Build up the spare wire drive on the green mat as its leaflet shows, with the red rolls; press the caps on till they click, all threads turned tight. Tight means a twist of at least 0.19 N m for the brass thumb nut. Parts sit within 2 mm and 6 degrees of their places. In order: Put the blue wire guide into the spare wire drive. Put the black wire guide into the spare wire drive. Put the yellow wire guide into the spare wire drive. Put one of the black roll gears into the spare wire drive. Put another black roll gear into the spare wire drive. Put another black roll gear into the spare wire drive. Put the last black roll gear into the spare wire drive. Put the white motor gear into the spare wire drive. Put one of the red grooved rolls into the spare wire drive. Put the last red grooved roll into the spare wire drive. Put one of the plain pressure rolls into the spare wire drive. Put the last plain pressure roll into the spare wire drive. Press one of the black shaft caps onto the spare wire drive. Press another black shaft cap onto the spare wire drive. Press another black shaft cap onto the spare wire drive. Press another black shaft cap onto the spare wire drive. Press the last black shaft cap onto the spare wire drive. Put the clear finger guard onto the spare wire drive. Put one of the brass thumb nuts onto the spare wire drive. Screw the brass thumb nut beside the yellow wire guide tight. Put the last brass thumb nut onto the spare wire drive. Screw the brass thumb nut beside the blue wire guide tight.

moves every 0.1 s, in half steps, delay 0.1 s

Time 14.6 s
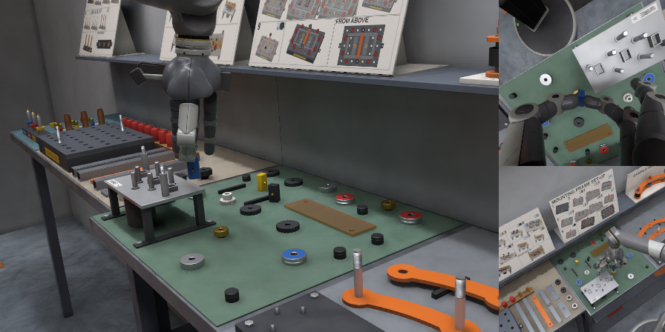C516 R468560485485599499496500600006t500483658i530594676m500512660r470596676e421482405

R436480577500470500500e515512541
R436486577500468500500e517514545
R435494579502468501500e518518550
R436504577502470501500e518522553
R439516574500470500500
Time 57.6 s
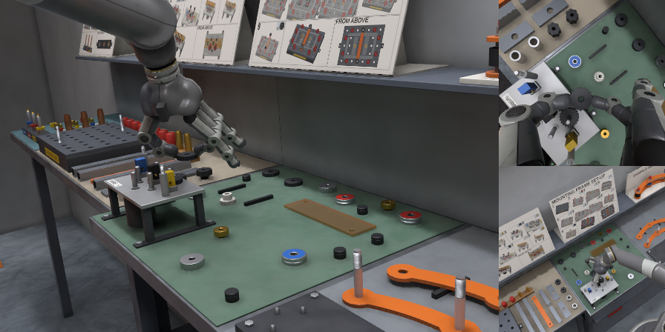C516 R462566514508592539599497487031t500470658i530601674m500525661r470596676e393475417

R446496510498474503500
R460506508500480503500
R474512506500488503500
R489514502
R497510500499498502500
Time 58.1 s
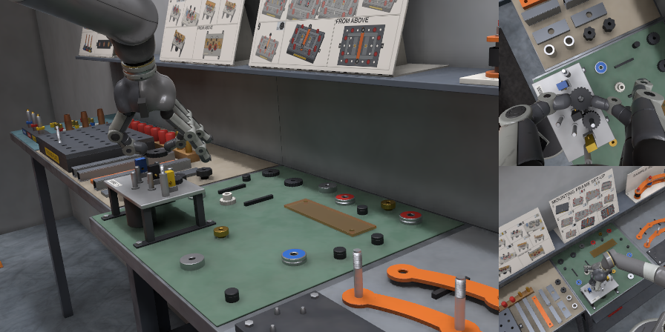C516 R449565517498592539600498508031t500470658i530601674m500525661r470595677e391474416

hold
hold
R498500499
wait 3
R502500501
R503502500
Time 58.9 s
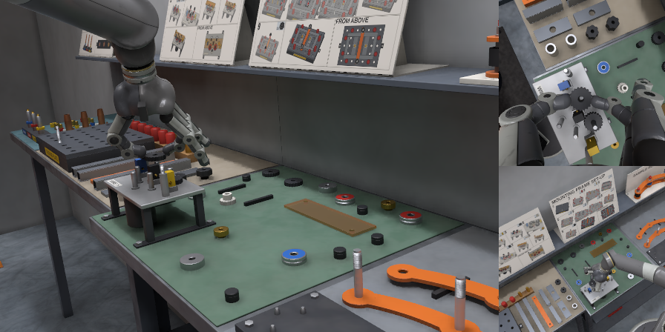C516 R448566517497592538600499509031t500470658i530601674m500525661r470595677e391474416

R501506498
R500510500
R500514500
R500516500
hold
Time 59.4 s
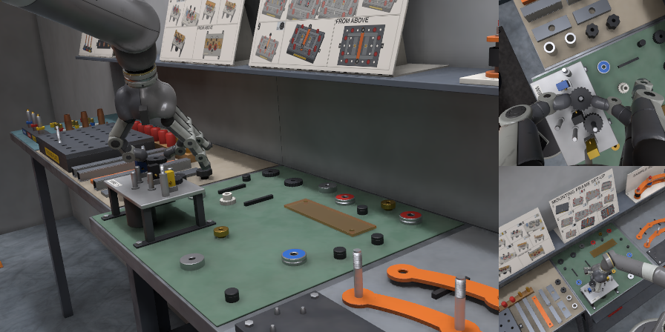C516 R449569517497592538600499509031t500470658i530601674m500525661r470595677e391474417

hold
hold
R500500500t500505498i500503498m500492497
Rt500499500i500501500m500499500
Rt500498500m500502500
Rt500497500m500503500
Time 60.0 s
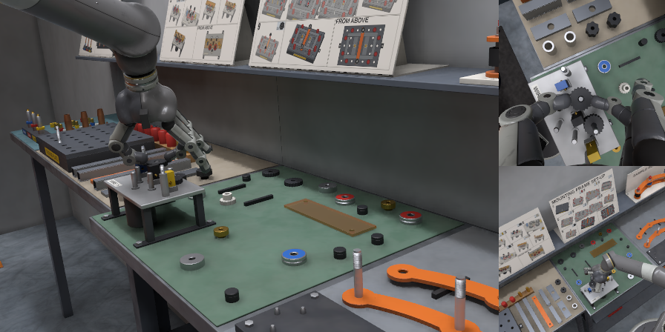C516 R449570517497592538600499509031t500470658i530600675m500525661r470595677e392474417

Ri500505497m500505500r500505497
Rt500499500i500513491r500517491
Ri500515489m500502499r500517491
Rt500501500i500509493m500500499r500516490
R500496500i500515488r500511491
